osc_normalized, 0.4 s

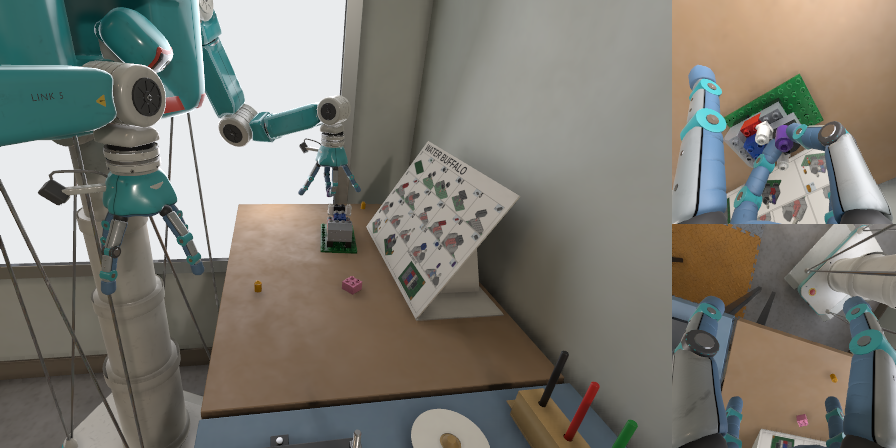R 272 -200 203, 0 1 -100, 0 100 1, 126, tips 0 -73 123, 72 0 123, 0 72 123, -72 0 123. L 365 364 126, 1 0 -100, -54 84 -1, 8, tips 0 12 122, 80 0 121, 0 -10 122, -81 0 120. Base. Camera 624 -567 478, -22 88 -42, 96 27 6

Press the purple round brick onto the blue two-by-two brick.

[0.002, 0.000, -0.001, 0.000, 0.000, 0.000, -1.00, 0.000, 0.000, 0.000, 0.000, 0.000, 0.000, 0.000, 0.000, 0.000, 0.000, 0.000, 0.000, 0.281, -0.249, -0.045, 0.000, 0.003, -0.001, 1.00, 0.000, 0.000, 0.000, 0.000, 0.000, 0.000, 0.000, 0.000, 0.000, -0.027, 0.000, -0.015, 0.000, 0.000, 0.000]
